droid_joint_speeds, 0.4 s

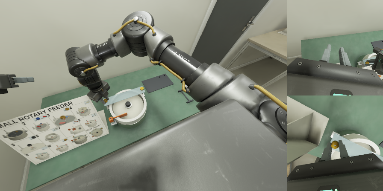R joints 99 -12 -109 80 -71 12 -38, 486 67 974, 0 0 -100, 64 -77 0, 23. L joints 118 64 -108 119 -50 -12 -59, 588 329 1169, 67 -28 -68, -39 -92 0, 27. Torso joints 795. Base. Camera 114 -28 1478, 51 -22 -83, -40 -92 0

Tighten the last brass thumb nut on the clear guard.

[0.00, -0.01, 0.00, 0.00, -0.01, -0.01, 0.02, 0.65, 0.00, 0.00, 0.00, 0.00, 0.00, 0.00, 0.00, 0.76, 0.000, 0.000, 0.000, 0.000]
